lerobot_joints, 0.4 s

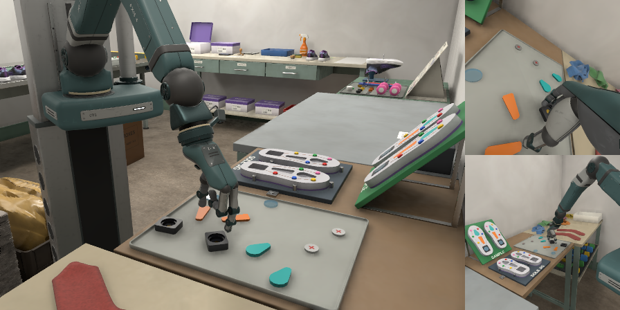R joints -1 42 98 14 1, 645 21 41, -18 1 -98, 98 0 -18, 47, tips 15 4 125, 15 88 125, 6 44 75. Torso joints 624. Camera 1171 -352 388, -74 58 -34, 62 79 0
{"j1.pos": -0.5, "j2.pos": 42.0, "j3.pos": 98.1, "j4.pos": 13.5, "j5.pos": 0.9, "grip.pos": 49, "thumb_x.pos": 15.1, "thumb_y.pos": 3.8, "thumb_z.pos": 124.7, "index_x.pos": 15.1, "index_y.pos": 87.7, "index_z.pos": 125.4, "middle_x.pos": 6.4, "middle_y.pos": 43.7, "middle_z.pos": 74.5, "t1.pos": 624.1}

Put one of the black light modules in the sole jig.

{"j1.pos": 1.2, "j2.pos": 41.9, "j3.pos": 99.2, "j4.pos": 7.6, "j5.pos": 10.9, "grip.pos": 42, "thumb_x.pos": 15.1, "thumb_y.pos": 6.8, "thumb_z.pos": 124.7, "index_x.pos": 15.1, "index_y.pos": 81.0, "index_z.pos": 125.3, "middle_x.pos": 6.4, "middle_y.pos": 43.7, "middle_z.pos": 73.5, "t1.pos": 624.1}
